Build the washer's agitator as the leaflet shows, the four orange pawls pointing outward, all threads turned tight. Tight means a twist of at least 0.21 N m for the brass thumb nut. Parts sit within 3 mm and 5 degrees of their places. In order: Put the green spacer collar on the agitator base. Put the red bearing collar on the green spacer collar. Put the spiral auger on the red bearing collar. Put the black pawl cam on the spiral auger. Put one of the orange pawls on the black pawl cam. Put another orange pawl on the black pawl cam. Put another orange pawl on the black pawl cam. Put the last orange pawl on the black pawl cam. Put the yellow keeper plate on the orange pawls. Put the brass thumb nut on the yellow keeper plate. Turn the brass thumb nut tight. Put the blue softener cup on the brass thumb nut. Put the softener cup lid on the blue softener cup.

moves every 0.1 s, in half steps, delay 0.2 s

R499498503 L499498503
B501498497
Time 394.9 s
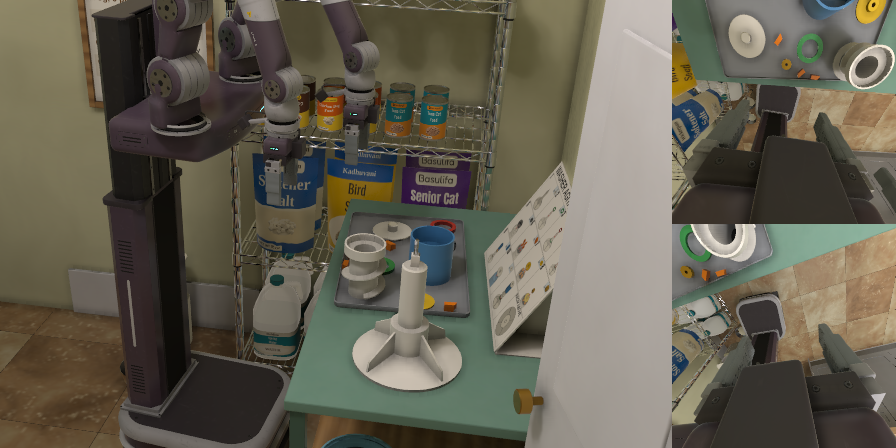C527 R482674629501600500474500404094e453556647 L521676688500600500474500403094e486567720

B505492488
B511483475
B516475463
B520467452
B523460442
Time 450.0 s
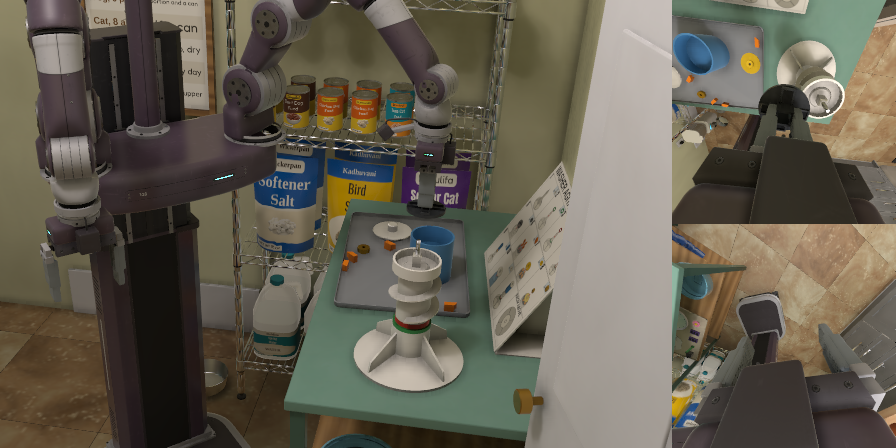C527 R408674530500600499417500445094e397556562 L551663597500600501481501402022e506560624

L498510500
hold
hold
L498498500
hold
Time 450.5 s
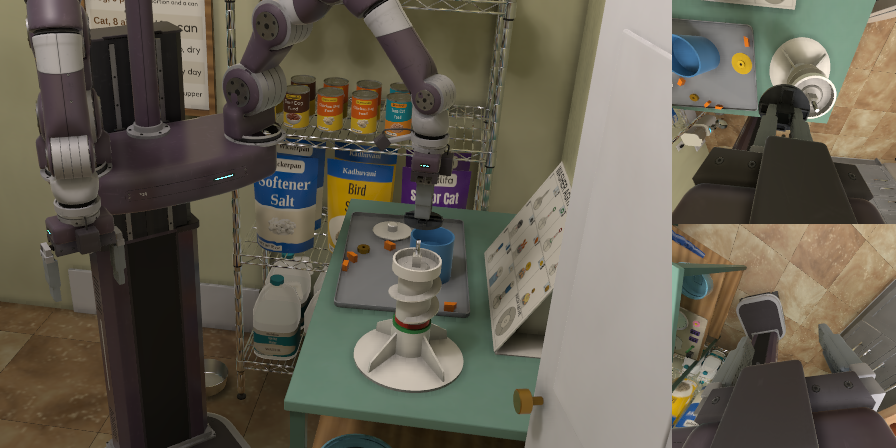C527 R408674531500600499417500445094e397556563 L550666594500600500479500402022e507562621

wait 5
L498498502
hold
hold
L494498482
L488498460
L484498446
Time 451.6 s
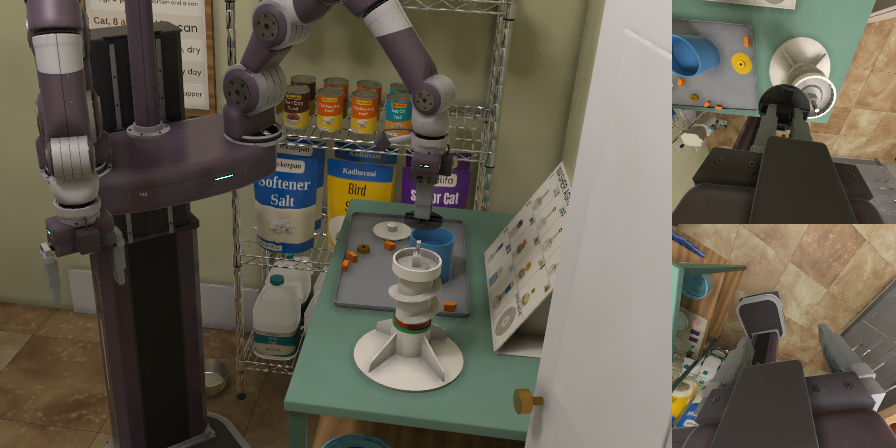C527 R408674531500600499417500445094e397556563 L550666593500600500479500402022e507562621

L484502444
L488518458
L492534476
L496542492
L498538500
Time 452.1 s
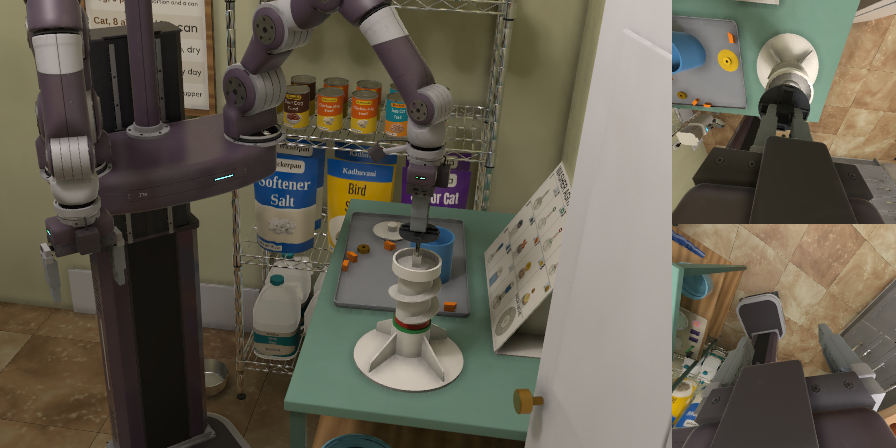C527 R408674530500600499417500445094e397556563 L547668581500600500479501402022e507565614

L498522502
L498506502
hold
hold
L498500502
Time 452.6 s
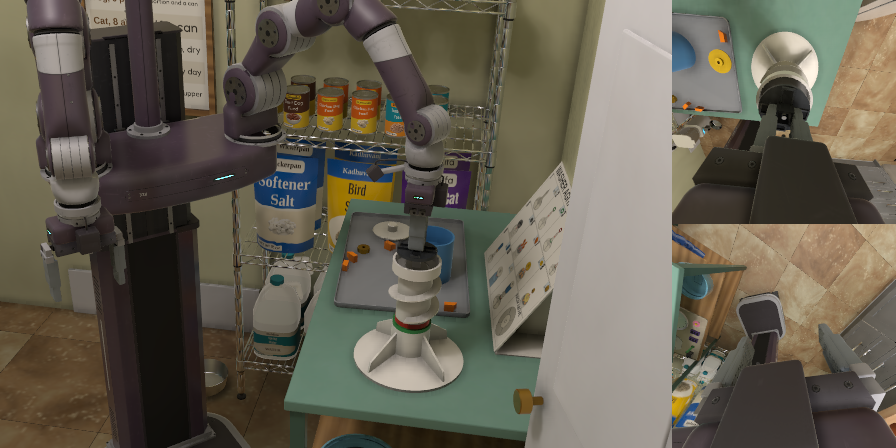C527 R408674531500600499417500445094e397556563 L547675580500600500479500402022e509569611

L500506502
L500508502
L498508500
L498508500
L496510502
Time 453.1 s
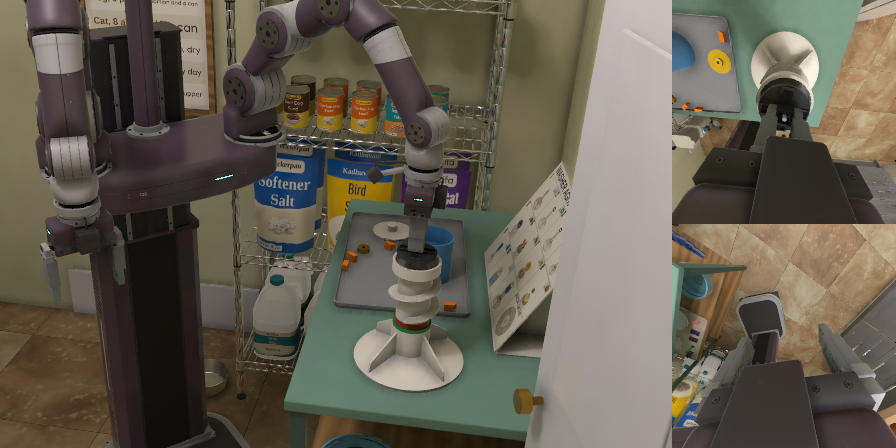C527 R408674531500600499417500445094e397556563 L547677580500600500479500402022e510570611

L496510502
L496510502
L496510502
L496510502
L496510502
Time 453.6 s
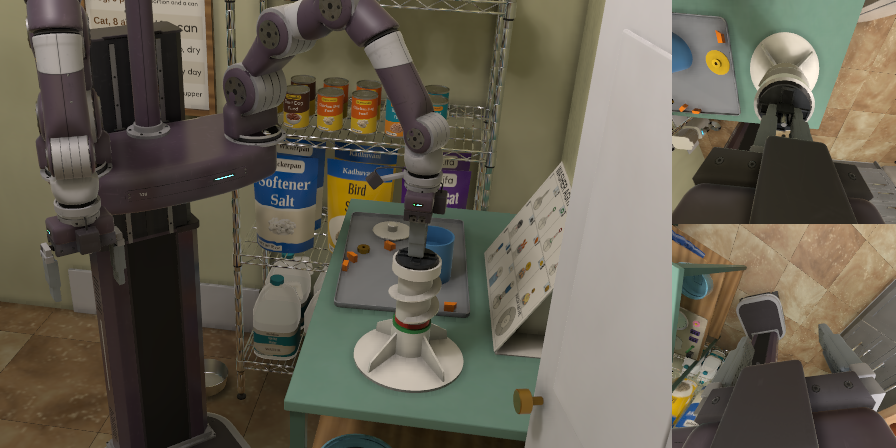C527 R408674531500600499417500445094e397556563 L547679580501600500479500402022e510571610

L496510502
L496510502
L496512502
L496508502
hold
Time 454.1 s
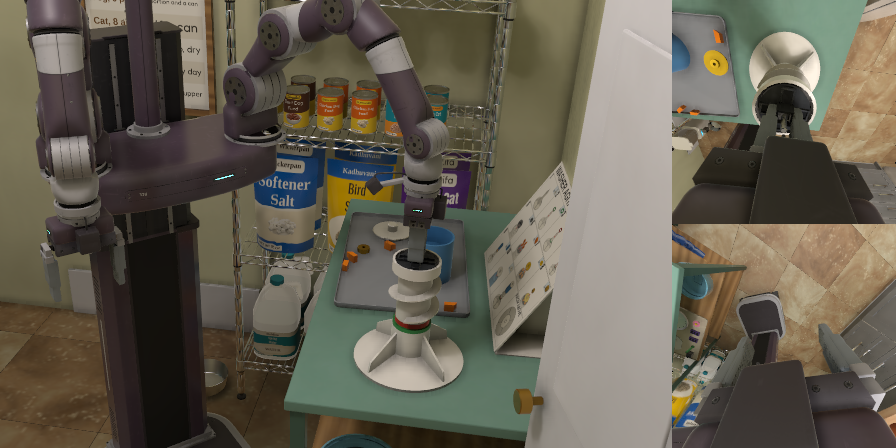C527 R408674531500600499417500445094e397556563 L547682580501600500479500402022e511573609

hold
L498498502500500500500
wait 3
L498498502500500500512
hold
hold
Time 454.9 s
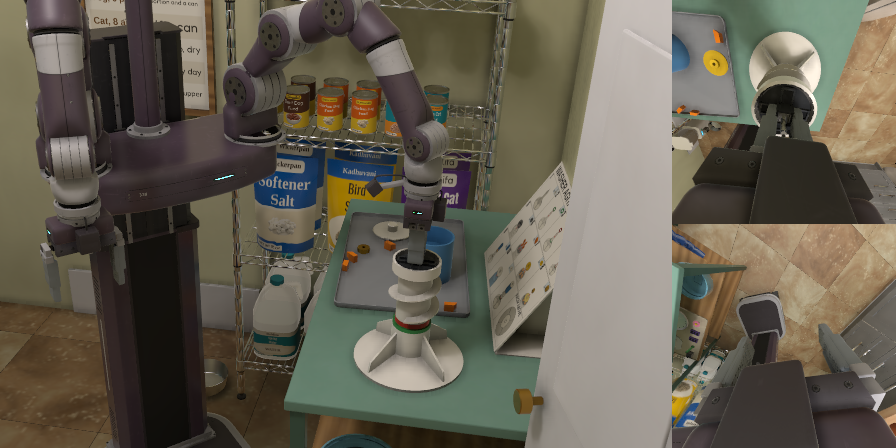C527 R408674531500600499417500445094e397556563 L547682580501600500479500402022e511573609

hold
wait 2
L498474502
L496446504
L492422512500498500500
L488420528500492502500
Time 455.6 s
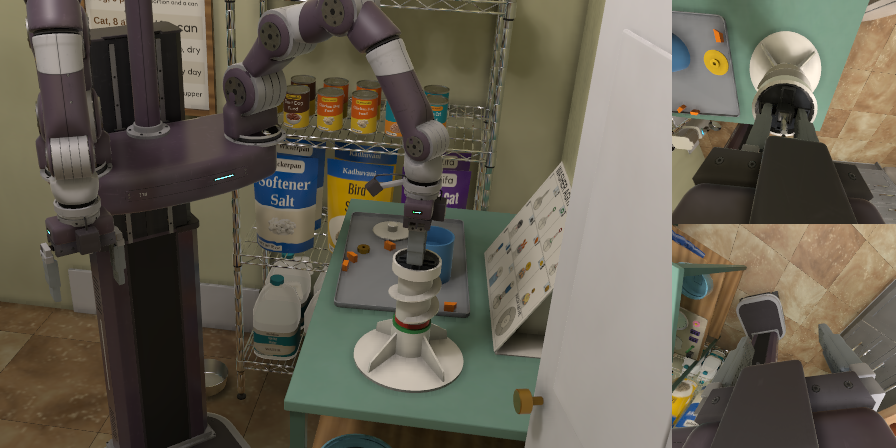C527 R408674531500600499417500445094e397556563 L547681580500600500479501402034e511572609

L478442558500482502500
L468476584500472500500
L462510596500468500500
L464534594500468502495
L466550590502464502500
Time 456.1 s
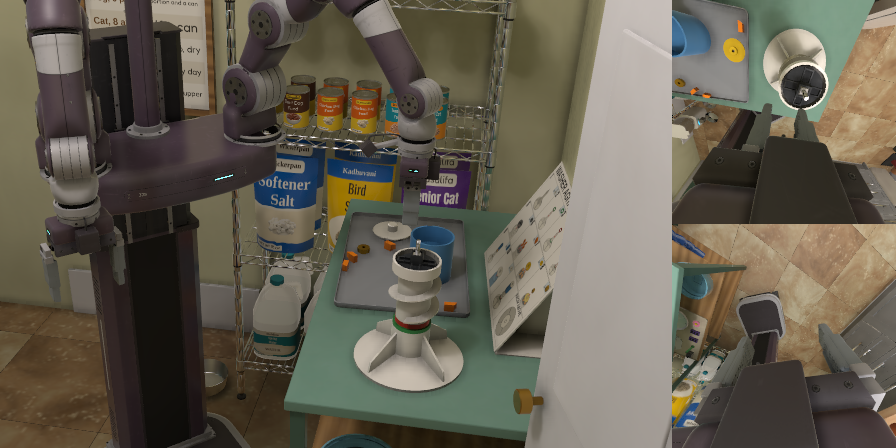C527 R408674531500600499417500445094e397556563 L543666591501600500491500400034e503560620

L466558586502460500500
L466562584502458500500
L466566582502456500500
L468568582500456500500
L468570580500456500500
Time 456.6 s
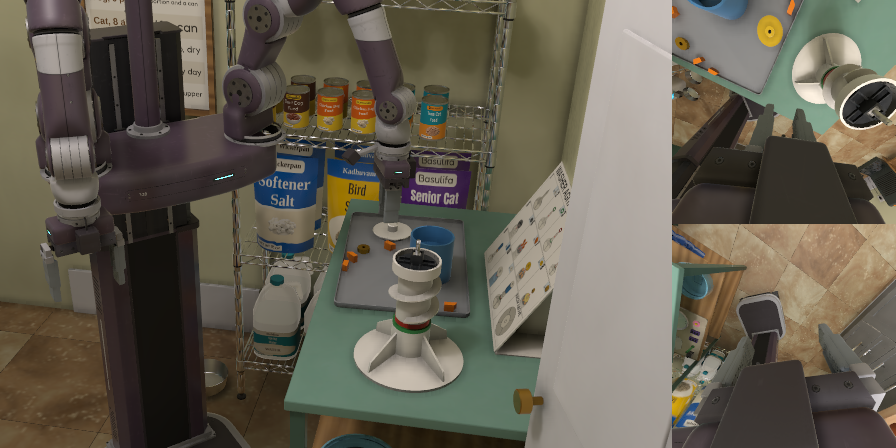C527 R408674531500600499417500445094e397556562 L534679613500600500524500403029e505560628

L468570580502454500500
L470570578502452500500
L468572578500450498500
L468572578500448498500
L468570578500446500500
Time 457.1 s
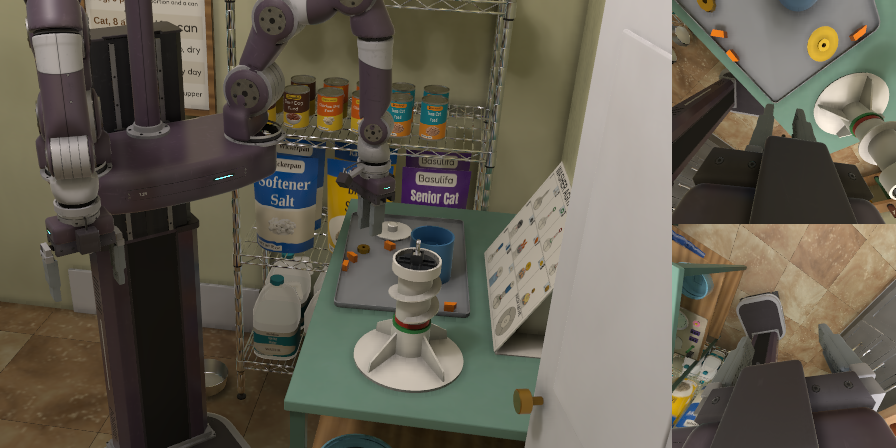C527 R408674531500600499417500445094e397556562 L526697634499600500561500421029e517571636

L470570578502444500500
L468568574502444498500
L472564566502446498500
L478552552502458498500
L484540534502474500500
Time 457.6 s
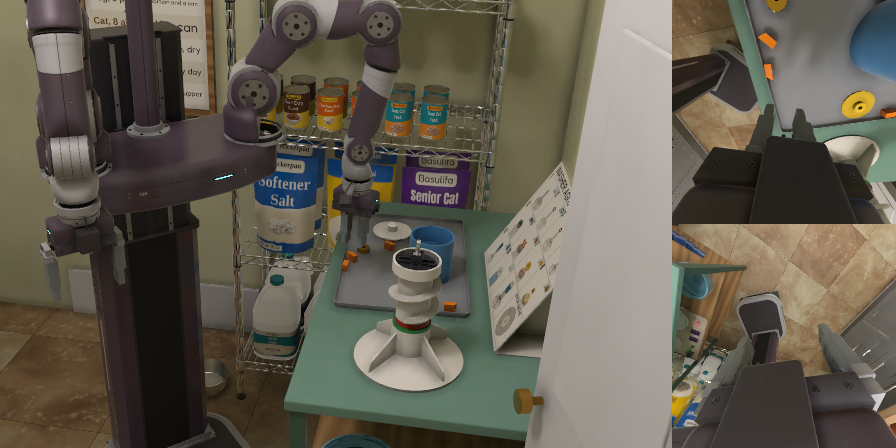C527 R408674531500600499417500445094e397556562 L519714651499600499589500454029e527589654

L490528516502488500500
L496518506
L498510500
L500506500
hold
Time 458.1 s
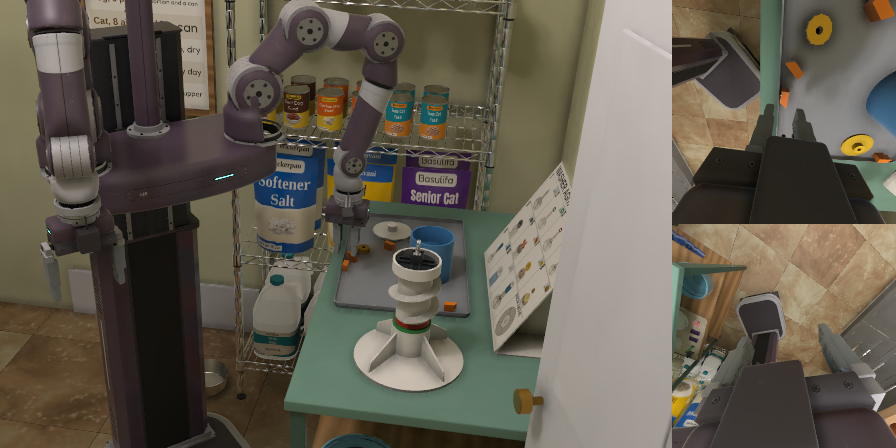C527 R408674531500600499417500445094e397556562 L515726661500600500598500479029e529600664

hold
hold
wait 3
L496518502500496500494
L496534504500492500500
L496536502
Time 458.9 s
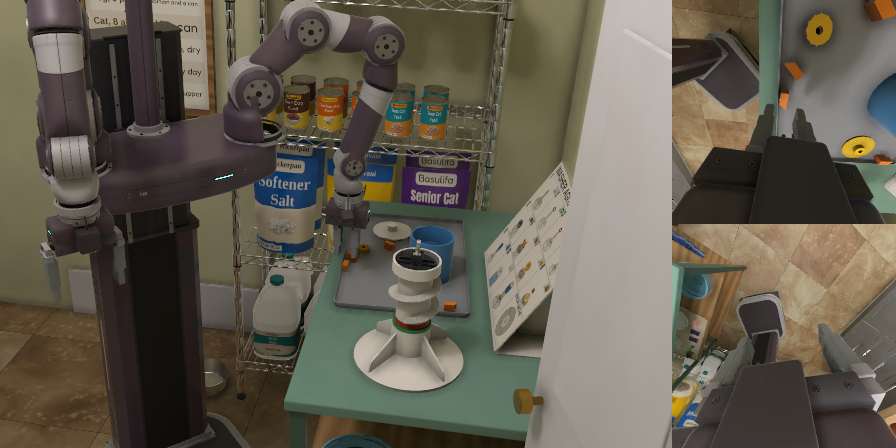C527 R408674531500600499417500445094e397556562 L516727661500600500598500479029e529601664

L498528500
L498520500
L498512500
L498506500
L498502500
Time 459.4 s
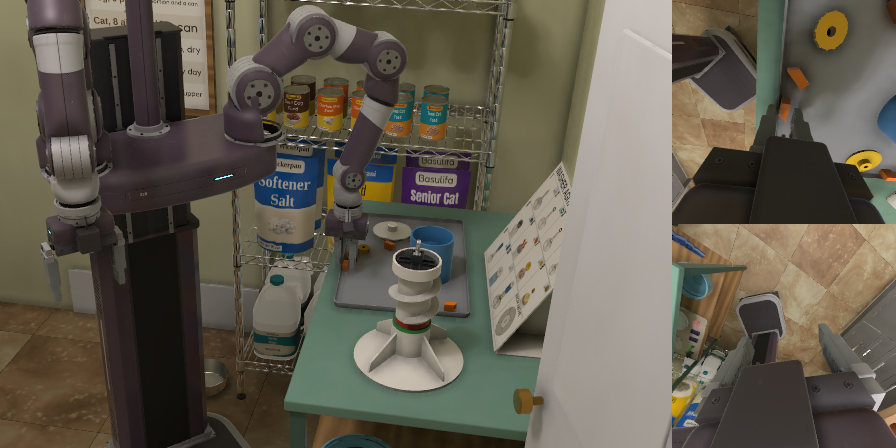C527 R408674531500600499417500445094e397556562 L516735661500600500598500482023e531610665

L498500500
L498500500
L500500500500500500477
hold
hold
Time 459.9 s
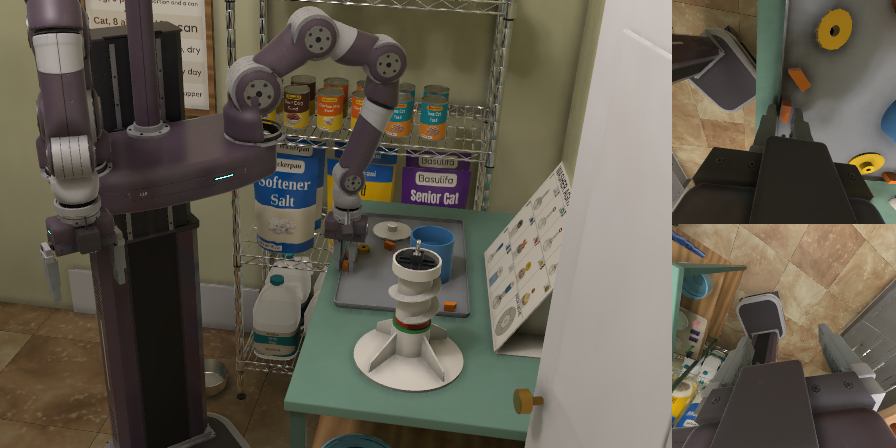C527 R408674531500600499417500445094e397556562 L515736661500600500598500482023e531611665

hold
L496500500
hold
hold
hold
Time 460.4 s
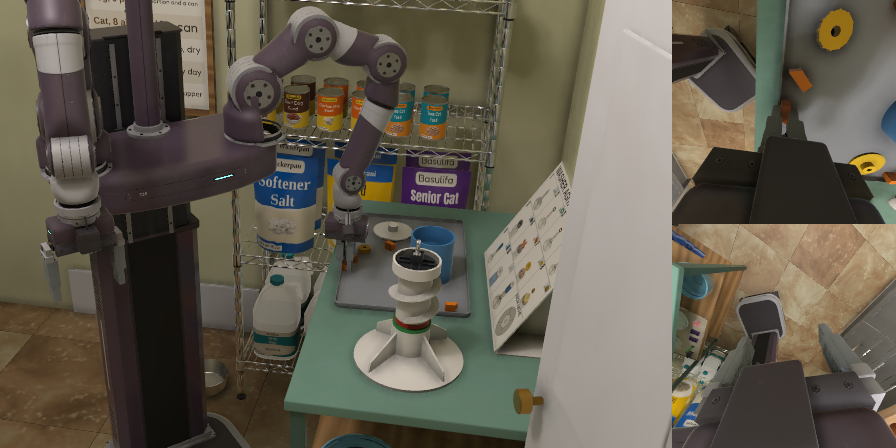C527 R408674531500600499417500445094e397556562 L515736661500600500598500482011e531611665

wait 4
L498478498
Re500500502 L498456496500502500500e502456492
L504438478500518500500
L512432458500534500500
L518430438500548500500
L520428428500554500500
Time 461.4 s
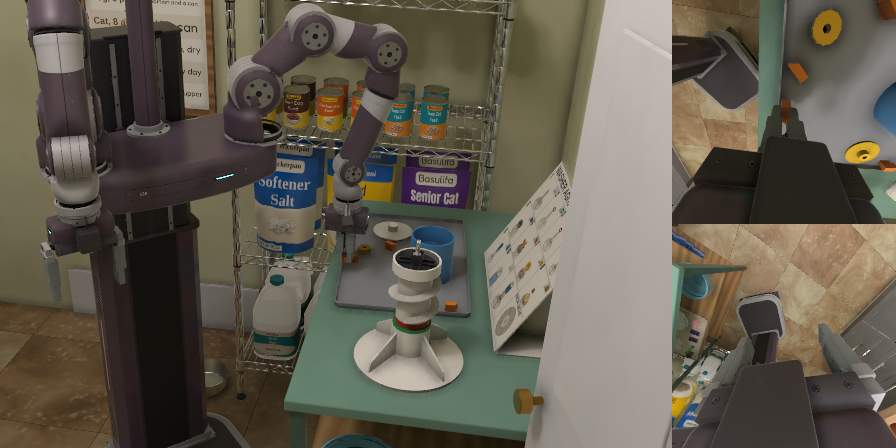C527 R408674531500600499417500445094e397556563 L516728660500600500597500477011e531603662

L522426422498558500500
L522426422498558502500
L522428424498556502500
L522428424498552500500
L522426424498550500500
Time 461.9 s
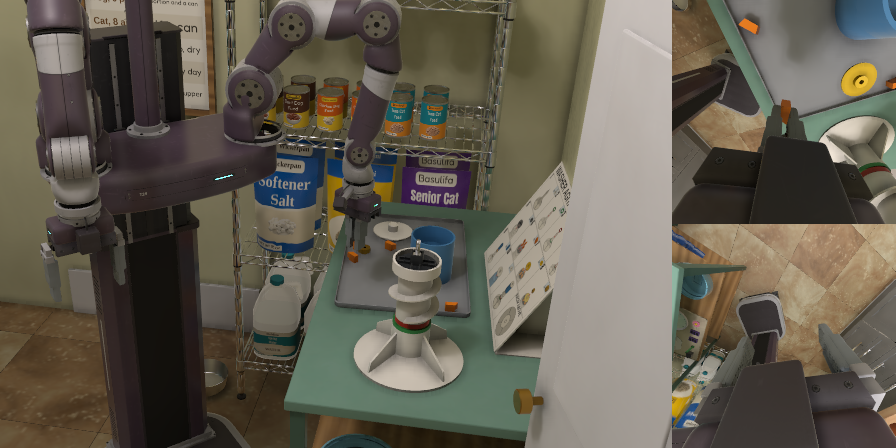C527 R408674531500600499417500445094e397556563 L521710642500600501576500436011e525583640

L520426424500550502500
L522426424500548500500
L522428422500546500500
L522430420498548502500
L522434418498548502500
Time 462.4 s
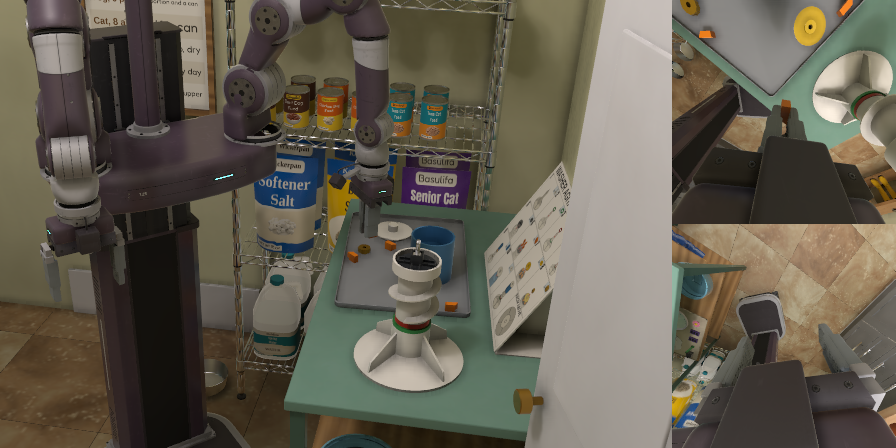C527 R408674531500600499417500445094e397556563 L527691622500600501541501409011e511567628

L524438414498542500500
L524442412498538500500
L526456408498536500500
L526472406498534500500
L524492414500530500500
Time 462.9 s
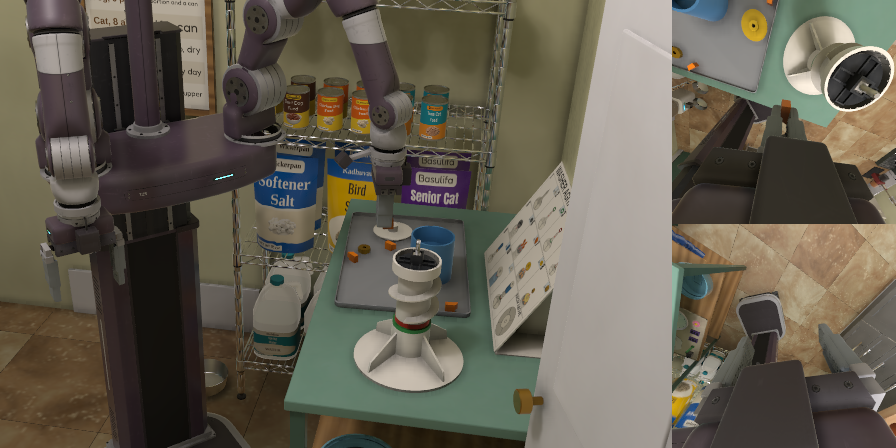C527 R408674531500600499417500445094e397556563 L533675601500600501503501400011e502560622

L520508428498526500500
L512516458498516500500
L504514486
L500508500
hold
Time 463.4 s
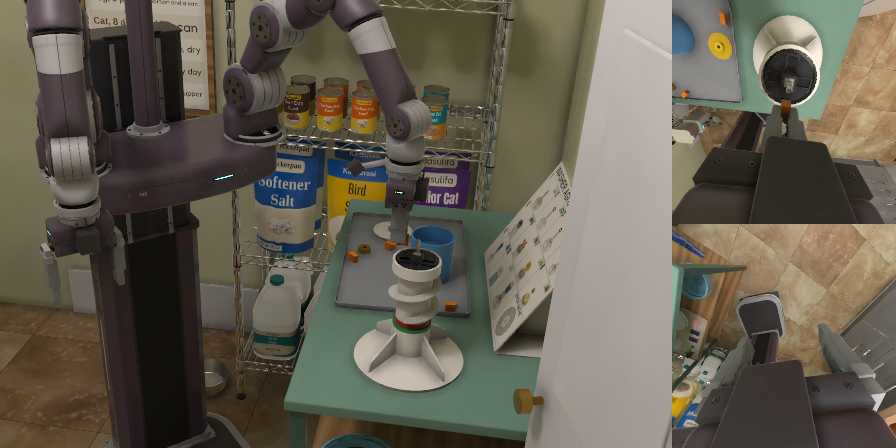C527 R408674530500600499417500445094e397556563 L539674581500600501479501402011e504565612

hold
hold
hold
hold
hold
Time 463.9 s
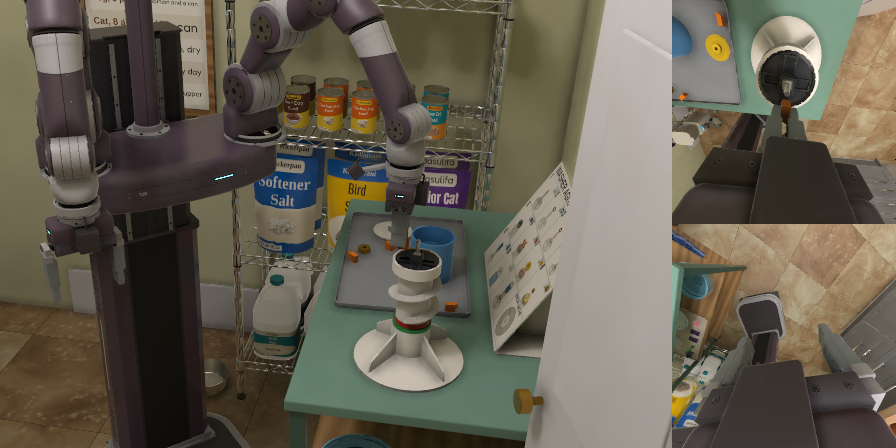C527 R408674531500600499417500445094e397556563 L539675581500600500479500402011e505566611

L500498504
hold
hold
hold
hold
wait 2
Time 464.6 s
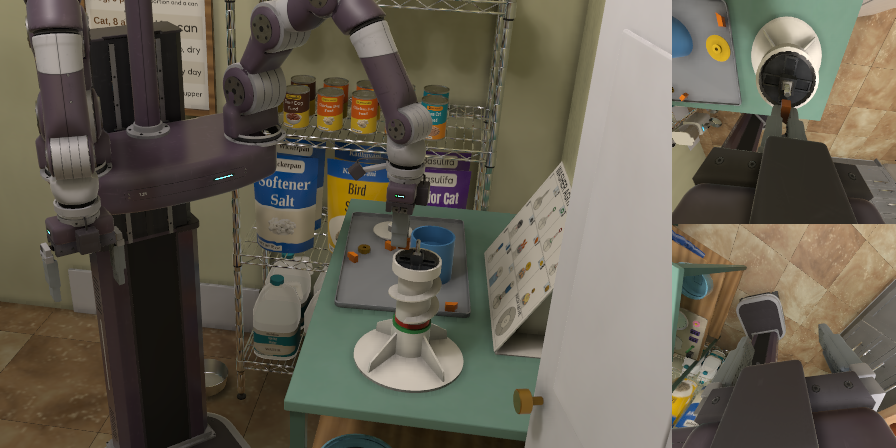C527 R408674531500600499417500445094e397556563 L539675581500600500479500402011e505566612

L498500502
L498504504500498500500
L498510504
L500510502
L502510502
L504508502
L504508500
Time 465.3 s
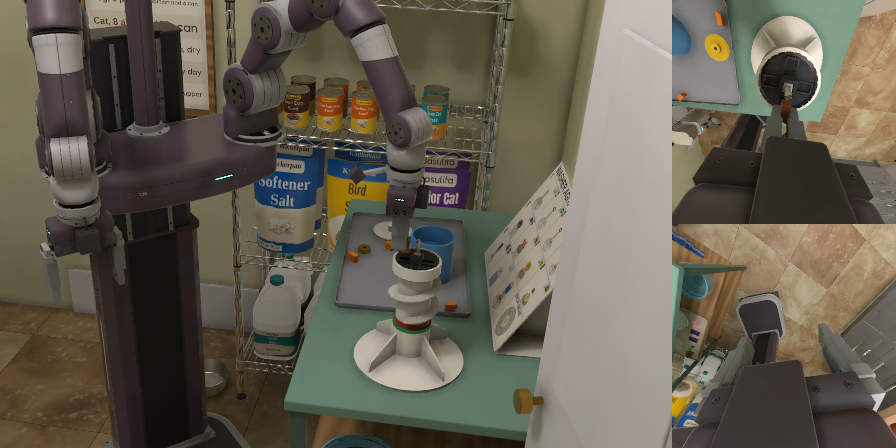C527 R408674531500600499417500445094e397556563 L539677581500600500480500402011e506567611

L504508500
L502508502
L502510502
L500510500
L500510500
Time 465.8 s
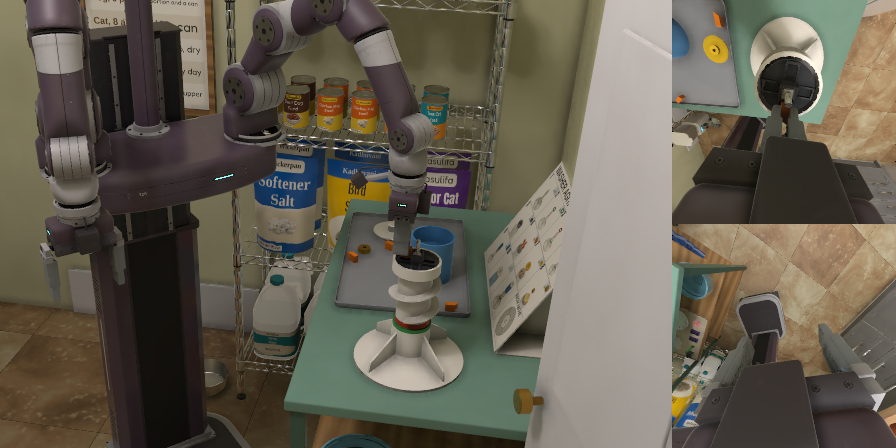C527 R408674531500600499417500445094e397556563 L540680582500600500480500402011e507569610

L500510500
hold
hold
L500500502
hold
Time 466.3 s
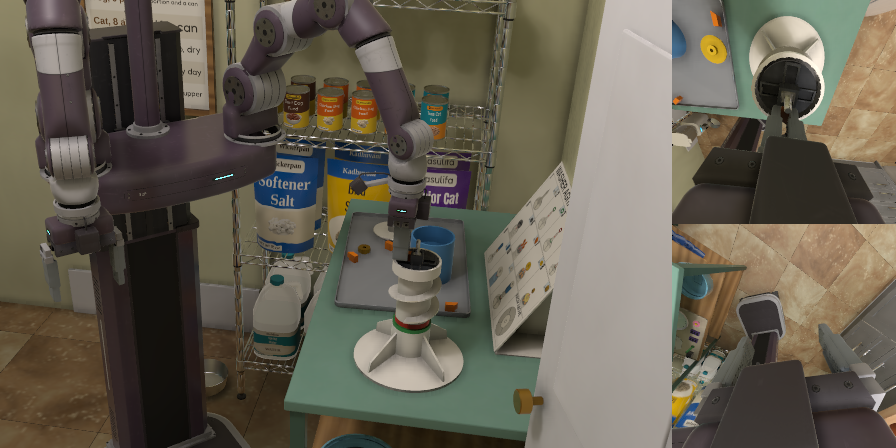C527 R408674531500600499417500445094e397556563 L540682581500600500480500402011e508571609

L500500502500500500511
hold
hold
hold
L498494502
L498474502
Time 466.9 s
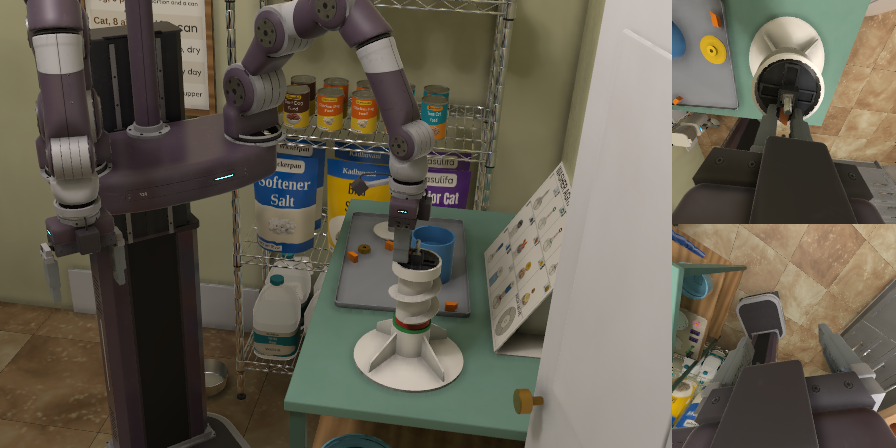C527 R408674530500600499417500445094e397556563 L540683581500600500480500402022e508571609

L498454506
L494448522500506500500
L490456544500514500500
L484476572500520500500
L480498596500524500507
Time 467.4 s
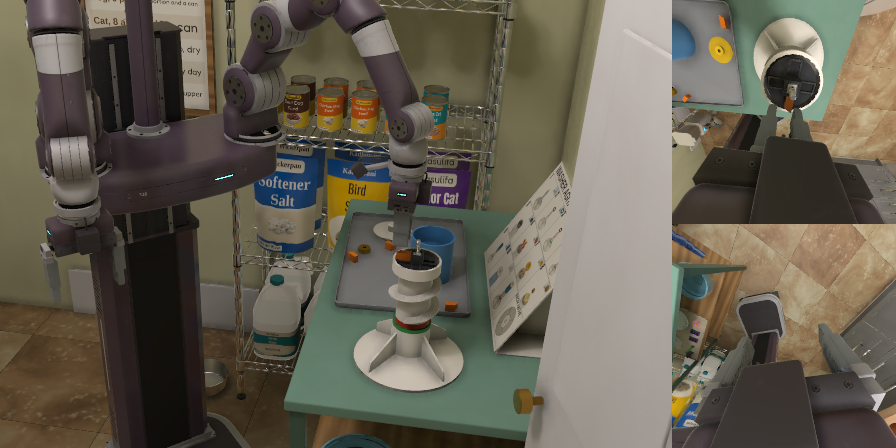C527 R408674530500600499417500445094e397556563 L540674584500600500477500403022e505566613

L480520606500520500500
L480532604500514500500
L480540592502518500500
L482542584502528500500
L482548586502534500500
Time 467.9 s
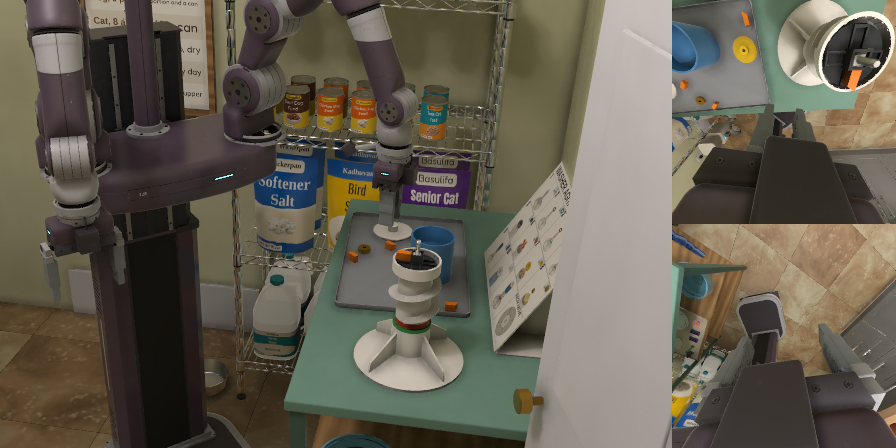C527 R408674531500600499417500445094e397556563 L535677608500600499461499408029e504560625

L482554590502534500500
L480560592502530500500
L480562594502524500500
Re500500498 L480562594502520498500e540548554
Re500500496 L480562592502516498500e528552564
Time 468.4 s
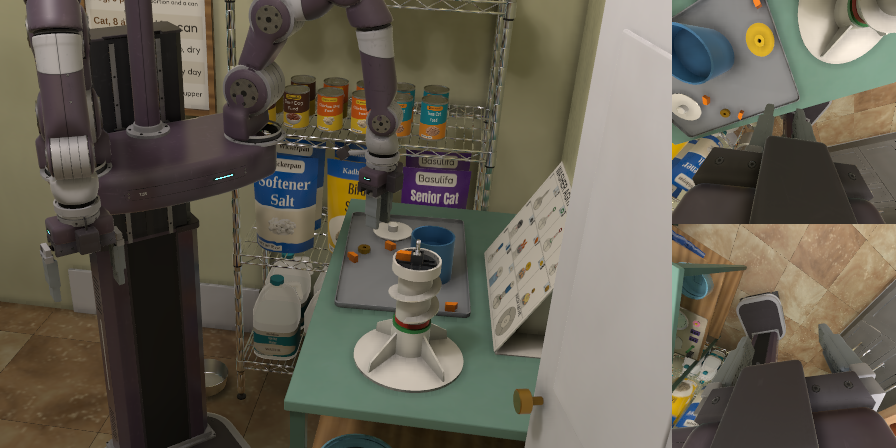C527 R408674531500600499417500445094e397556563 L530691630499600500437499422029e512565634

L478562592500514500500
L480560590500512500500
L484558592502512498500
L482558592502512498500
L482558590502514500500
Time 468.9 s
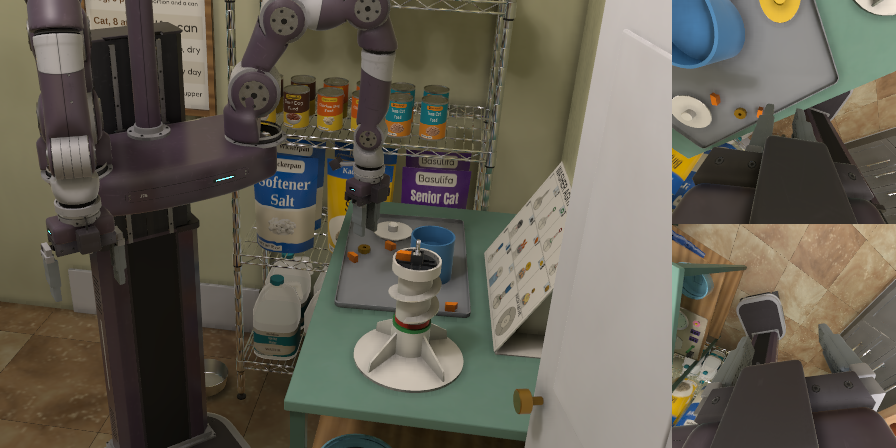C527 R408674531500600499417500445094e397556562 L525706651499600499428499431029e520580651

L484556584504516500500
L490546564
L492536542
L494526522502498500500
L498516510
